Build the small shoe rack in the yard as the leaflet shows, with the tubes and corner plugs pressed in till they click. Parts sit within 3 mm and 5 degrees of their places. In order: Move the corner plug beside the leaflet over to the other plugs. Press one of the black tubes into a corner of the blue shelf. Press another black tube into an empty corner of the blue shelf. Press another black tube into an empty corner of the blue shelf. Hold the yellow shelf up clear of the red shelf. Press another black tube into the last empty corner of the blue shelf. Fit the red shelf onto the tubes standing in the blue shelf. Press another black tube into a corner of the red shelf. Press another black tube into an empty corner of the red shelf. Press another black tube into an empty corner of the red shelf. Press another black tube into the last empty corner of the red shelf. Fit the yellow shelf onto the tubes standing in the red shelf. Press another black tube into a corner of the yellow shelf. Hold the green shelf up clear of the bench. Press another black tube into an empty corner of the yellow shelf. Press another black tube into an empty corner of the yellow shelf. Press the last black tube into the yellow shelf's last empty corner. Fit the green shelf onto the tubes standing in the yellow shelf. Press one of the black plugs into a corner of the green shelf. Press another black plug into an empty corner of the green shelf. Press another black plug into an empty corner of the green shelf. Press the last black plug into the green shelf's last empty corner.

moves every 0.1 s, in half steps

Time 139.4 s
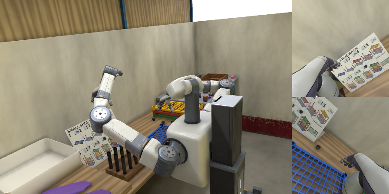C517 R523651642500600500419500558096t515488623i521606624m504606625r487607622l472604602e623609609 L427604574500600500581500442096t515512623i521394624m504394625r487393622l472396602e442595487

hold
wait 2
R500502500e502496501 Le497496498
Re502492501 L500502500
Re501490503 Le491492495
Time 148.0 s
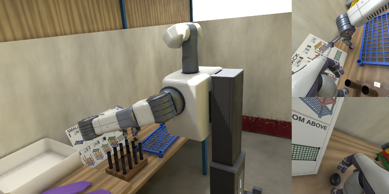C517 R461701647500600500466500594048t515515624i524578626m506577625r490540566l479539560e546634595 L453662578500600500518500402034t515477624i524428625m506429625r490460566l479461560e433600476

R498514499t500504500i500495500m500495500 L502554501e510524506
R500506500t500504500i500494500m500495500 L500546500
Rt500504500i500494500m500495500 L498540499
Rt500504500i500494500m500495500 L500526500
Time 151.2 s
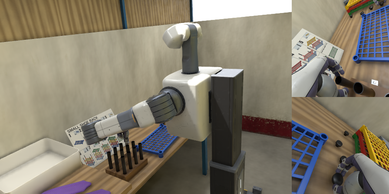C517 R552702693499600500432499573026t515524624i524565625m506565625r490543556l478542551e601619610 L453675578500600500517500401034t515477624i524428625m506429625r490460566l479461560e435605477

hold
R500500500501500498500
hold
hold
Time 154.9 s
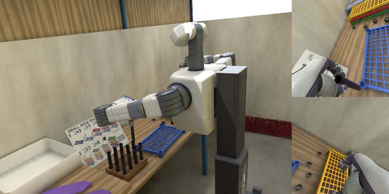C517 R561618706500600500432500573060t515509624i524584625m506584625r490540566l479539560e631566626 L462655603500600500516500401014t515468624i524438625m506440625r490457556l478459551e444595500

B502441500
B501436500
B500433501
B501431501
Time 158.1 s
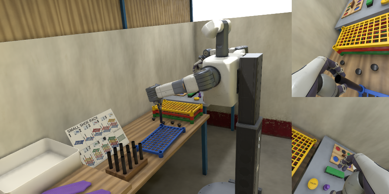C517 R613618782500600500432500573060t515509624i524584625m506584625r490540566l479539560e683566703 L514664692500600500515500401013t515467624i524438625m505440625r490457556l478459551e505599588

L499510497503500499500
L496520495504500497500
L496524495504500497500
L498524499
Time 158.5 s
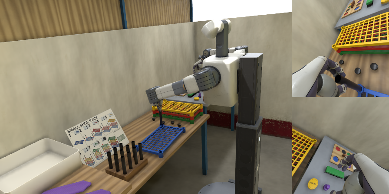C517 R613617782500600500432500573060t515509624i524584625m506584625r490540566l479539560e683566703 L514667692501600502516502401013t515467624i524438625m505440625r490457556l478459551e505601586

L502524501
L502524501
L500516500
hold
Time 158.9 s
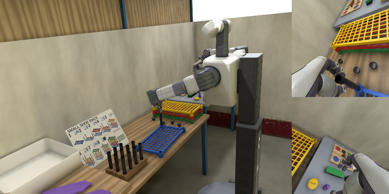C517 R613618782500600500432500573060t515509624i524584625m506584625r490540566l479539560e683566703 L514671692501600502516502401013t515467624i524438625m505440625r490457556l478459551e507604587

L500502500
hold
hold
L500512500504500500500t501490497i499506498m500505498
L500526500511500501500t499500500i500501500m500501500e500516488
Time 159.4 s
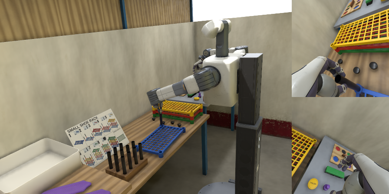C517 R613618782500600500432500573060t515509624i524584625m506584625r490540566l479539560e683566703 L514672692501600504515504401014t515468624i524438625m505440625r490457556l478459551e507604587

L501556498519500506500t500502500i500498500m500498500e506538481
L503584495523500508500t500504500i500495500m500495500
L503590495
L502572497
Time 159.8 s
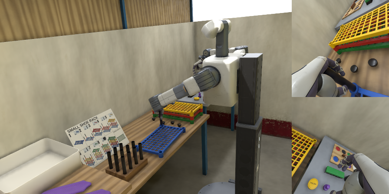C517 R613618782500600500432500573060t515509624i524584625m506584625r490540566l479539560e683566703 L514686692498599515515515402022t515472624i524434625m505435625r490457556l478459551e509614583

L501554498498500499500i500501500m500498500r500502502l500501501
L502556492494500499500i500501500r500503503
L499558490491498500500l500501501
Lr500500502l500500502
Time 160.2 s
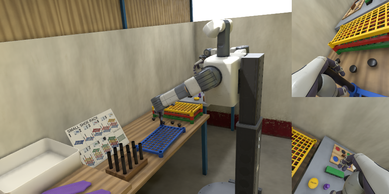C517 R614616781500600501432499573060t515509624i524584625m506584625r490540566l479539560e683566703 L514687692498599517515517403024t515473624i524434625m505434625r490460558l478460552e512615584

Lr500500502
hold
Ll501500502
L499548490491500500500t500501500i500504500m501505500r500500506l501502506
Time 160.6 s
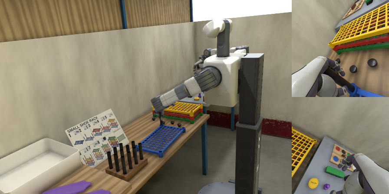C517 R614617781500600501432499573060t515509624i524584625m506584625r490540566l479539560e683566703 L514687692498599517515517403024t515473624i524434625m505434625r490460560l478460554e512615584

L498536492493500501500t500501500
L498522495495500502500t500500501i500504500m501505500
L497510496497500501500t501500500i500505500m500505500l500500501
L497502496499500502500t500499500m500506500e495496497
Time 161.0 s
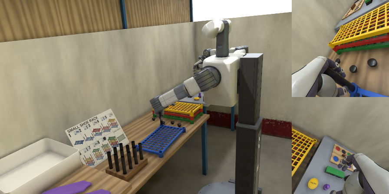C517 R613618782500600500432500573060t515509624i524584625m506584625r490540566l479539560e683566703 L514686692498599517515517403019t515473625i524440625m506439626r490460566l478461560e511616583

L498500499i500505500m500500499
L498496499t500495499i499501499m500503498
L500492500t501489497i499503498m500505497r500500498l501499498
L500490500t501486497i498505498m500507498r500500497
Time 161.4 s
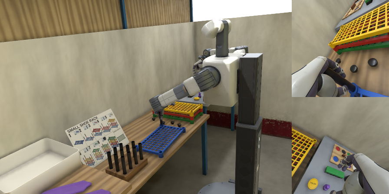C517 R613617782500600500432500573060t515509624i524584625m506584625r490540566l479539560e683566703 L514685692497599517515517403016t515471624i524440625m507440625r490460565l479461559e510615583

L500492500t501490498m499505498l501499497
Lt500491498r500500497
Lm499506497r500500497l500500498
Ll500500498
Lt501493498i500504498m500504498
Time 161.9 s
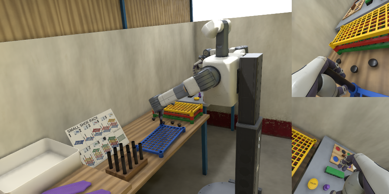C517 R613617782500600500432500573060t515509624i524584625m506584625r490540566l479539560e683566703 L514685692497599517515517403015t515471624i523440625m506441625r490460561l479460555e510614583

L500504500t500498500i500501500m500501500r500500501l501500500
L500508500t500501500i500499500m500499500l500500501
Lt500503500i499497500m500497500
L503498499t500505500i500495500m500495500l500500501
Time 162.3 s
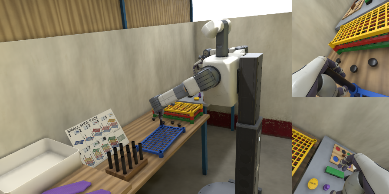C517 R613617782500600500432500573060t515509624i524584625m506584625r490540566l479539560e683566703 L514686692497599516515517402020t515473624i523438625m506438625r490460562l479460556e510615583

L502476501496498500500t500509500i500489500m500488500r500500502l500500502
L499448502492498498500t500505500i500491500m500491500l500501502
L498412503486500497500t500502500r500500502l500501502
L497392501481500496500t500499500r500500502l500500502e470420517
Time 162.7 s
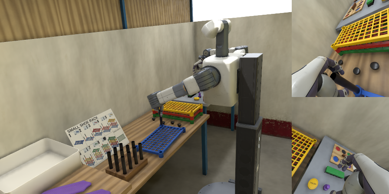C517 R613618782500600500432500573060t515509624i524584625m506584625r490540566l479539560e683566703 L514674692498599510516510402035t515479624i523429625m506429626r490460564l478461558e507609584

L497388496480500498500r500500502
L494402483480500498500m501500500
L482432454
L468462422
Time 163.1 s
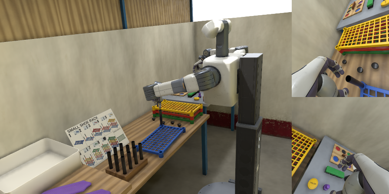C517 R613618782500600500432500573060t515509624i524584625m506584625r490540566l479539560e683566703 L513658688499600500516500401035t515478625i523428625m506429626r490460566l478461559e501596583

L456484398e445484401
L450488388e448482391
L451490383e456480386
L452490384
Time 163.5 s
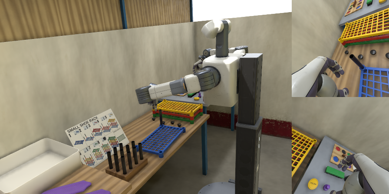C517 R613617782500600500432500573060t515509624i524584625m506584625r490540566l479539560e683566703 L503655664499600500516501401035t515478625i523428625m507429625r490460566l478461559e491593563

L454488385498500499500
L452490384
L452490381
L452490381
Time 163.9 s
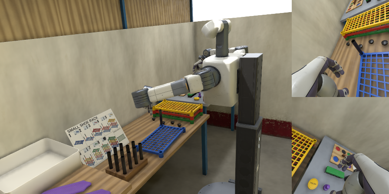C517 R613618782500600500432500573060t515509624i524584625m506584625r490540566l479539560e683566703 L494652642499600500516500401035t515478625i523428625m507429625r490460566l478461559e488590540

L453488382e506474382
L452488381e514472384
L451488383e522472386
L452490384498498499500e529478395
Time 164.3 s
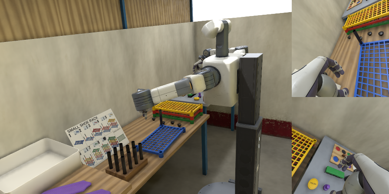C517 R613617782500600500432500573060t515509624i524584625m506584625r490540566l479539560e683566703 L484650619499600500516500401035t515478625i523428625m507429625r490460566l478461559e490585517

L452490384e535480400
L453490382e541478402
L451490383
L452490381
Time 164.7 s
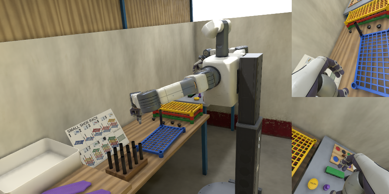C517 R613618782500600500432500573060t515509624i524584625m506584625r490540566l479539560e683566703 L475648596500600500517500401035t515478625i523428625m507429625r490460566l478461559e498581498

L451488383
L452492384
L456508398
L465526419500500500500
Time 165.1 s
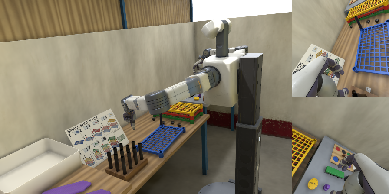C517 R613617782500600500432500573060t515509624i524584625m506584625r490540566l479539560e683566703 L466648575500600500517500401035t515478625i523428625m507429625r490460566l478461559e507579484

L479544452
L489550475
L498536495
L501516498
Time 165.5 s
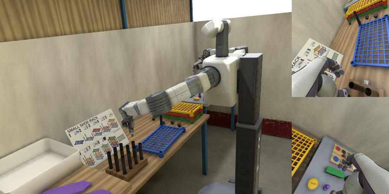C517 R613618782500600500432500573060t515509624i524584625m506584625r490540566l479539560e683566703 L464655571500600500517500401035t515478625i523428625m507429625r490460566l478461559e509580483

hold
L500500500
hold
L499508502
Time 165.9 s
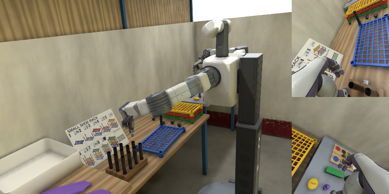C517 R613618782500600500432500573060t515509624i524584625m506584625r490540566l479539560e683566703 L464656571500600500517500401035t515478625i523428625m507429625r490460566l478461559e509580483

L500524500
L500544500500498500500
L498558499
L498560499
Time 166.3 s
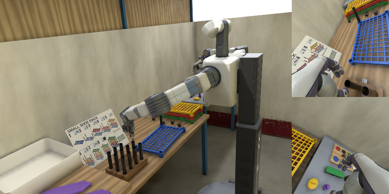C517 R613618782500600500432500573060t515509624i524584625m506584625r490540566l479539560e683566703 L464663571500600500518500402035t515478625i523428625m507429625r490460566l478461559e508582484

L500556500e486508517
L500550500e490510515
L500542500e489512517
L501534498
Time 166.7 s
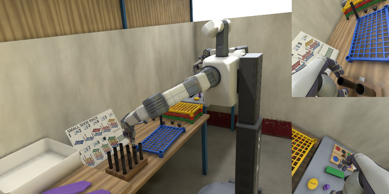C517 R613617782500600500432500573060t515509624i524584625m506584625r490540566l479539560e683566703 L464674570500600500518500402035t515478625i523428625m507429625r490460566l478461559e505584487

hold
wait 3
L500500500
L500502500t500494500i500505500m500506500
L500504500
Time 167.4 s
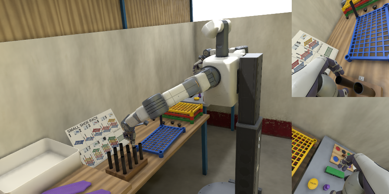C517 R613618782500600500432500573060t515509624i524584625m506584625r490540566l479539560e683566703 L464675570500600500518500402033t515477625i523429625m507430626r490460566l478461559e505585488

L500506500i500505500m500506500
Lt500495500i500505500m500506500
Lt500495500i500505500m500506500
Li500505500m500506500
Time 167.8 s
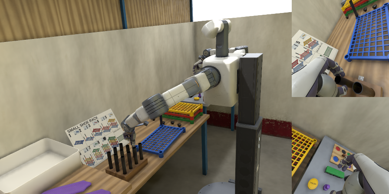C517 R613618782500600500432500573060t515509624i524584625m506584625r490540566l479539560e683566703 L464676570500600500518500402019t515470625i523436625m507438626r490460566l478461559e505585488

Lt500501500i500505500m500501500
Li500506500
L500486500t500492498i500502499m499504498
L500464500t502483495i499504498m499508497r500500498l501500498
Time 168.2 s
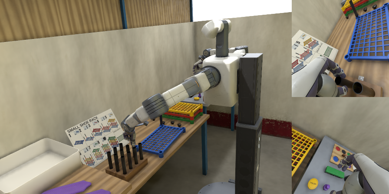C517 R613618782500600500432500573060t515509624i524584625m506584625r490540566l479539560e683566703 L464675570500600500518500402017t515472625i524440626m507439626r490460566l478461559e505585488

L503436504i499503498r500500497
L509416509t502484496i499506498l501500497
L523414524t501485496i499508498m500508497r500500497
L545424546i499508497r500500497l500500498
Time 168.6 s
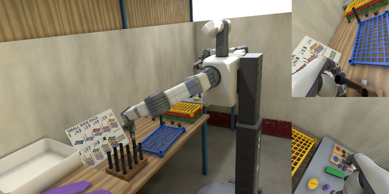C517 R613617782500600500432500573060t515509624i524584625m506584625r490540566l479539560e683566703 L465663571499600500518500402015t516468624i524438626m506440626r490460563l479460557e507581484

L564442566m500509496l500500498
L575450579t500485495r500500497l500500498
L579456585
L583464585501502498500r500499497l500499498
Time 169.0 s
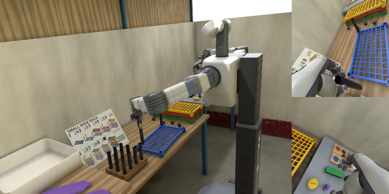C517 R613618782500600500432500573060t515509624i524584625m506584625r490540566l479539560e683566703 L479650586499600500518500402014t516469624i524439625m507440625r491460559l479460554e505580487

L584476588t500483495l500499498e462502552
L584488588
L584502588t501482494m499509496r499499499l500499498
L587514587i498508498
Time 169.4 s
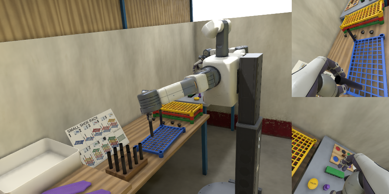C517 R613617782500600500432500573060t515509624i524584625m506584625r490540566l479539560e683566703 L495647603500600500517500401014t515468624i524439625m506440625r490459557l478459552e498582498

L587520587r499499499l500499499
L586522589500500500500t501482494i498509497m500510496r500499499
L586522589t501481494r500498499
L586524589500502500500i499510496m500510495e479544616
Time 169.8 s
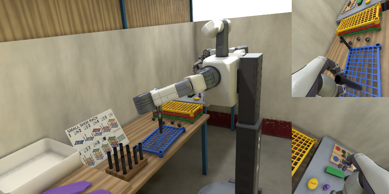C517 R613617782500600500432500573060t515509624i524584625m506584625r490540566l479539560e683566703 L512651620500600500516500401014t515468624i523439625m506440626r490458556l478458551e491590518

L584522588e488542619
L583522585e497542620
L585522586e508546621
L587524587t501479493e519546623
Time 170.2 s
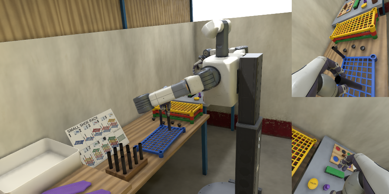C517 R613618782500600500432500573060t515509624i524584625m506584625r490540566l479539560e683566703 L528656637500600500516500401014t515469625i524439625m507440625r490457556l478458551e490599541

L585522586i498509497e528542619
L585522586t501479492m499511495e536538616
L583524585e543536611
L583522585e551532606
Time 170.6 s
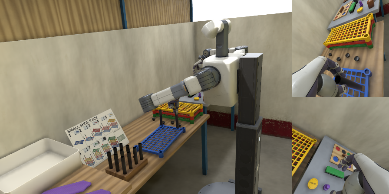C517 R613618782500600500432500573060t515509624i524584625m506584625r490540566l479539560e683566703 L545660654500600499516499401014t515468624i524439625m506440625r490457556l478458551e496606564

L573518575502502501500e551526590
L556514559e542518569
L533510535
L515504515
